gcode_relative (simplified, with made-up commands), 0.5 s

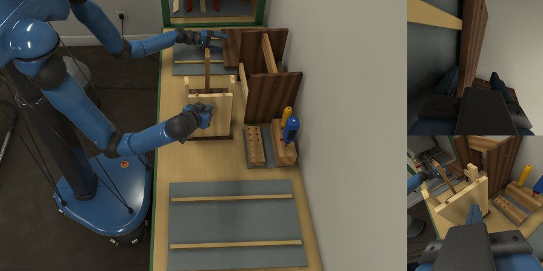R 565 -161 264, 44 75 -50, 86 -51 0, 0. L 660 453 59, 97 0 -23, 23 -1 97, 75. Base. Camera 526 -1026 1278, 1 59 -80, 100 -2 0

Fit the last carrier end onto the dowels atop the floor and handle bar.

T1 G91 G1 X0.0 Y0.0 Z0.0 A0.0 B0.0 C0.0 S0.3
T2 G91 G1 X2.3 Y0.2 Z-0.1 A0.0 B0.0 C0.0 S34.9
